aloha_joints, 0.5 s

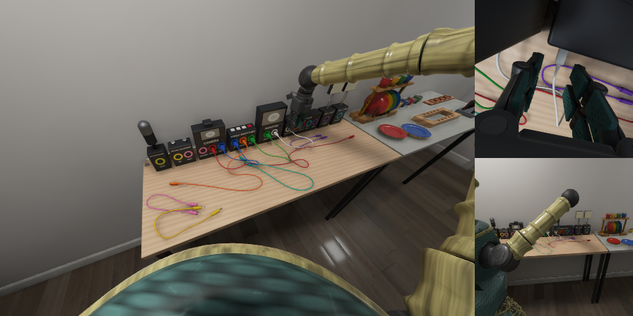R joints 127 30 38 88 -55 -64 9, 842 -233 952, 2 1 -100, 44 -90 0, 37. Torso joints 565. Base. Head 5 46. Camera 131 6 1415, 70 6 -72, 8 -100 0
[2.215, 0.529, 0.670, 1.540, -0.952, -1.112, 0.156, 0.33, 0.565, 0.000, 0.000, 0.000, 0.079, 0.798]

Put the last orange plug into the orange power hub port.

[2.307, 0.496, 0.709, 1.656, -0.921, -1.134, 0.211, 0.50, 0.565, 0.000, 0.000, 0.001, 0.079, 0.798]
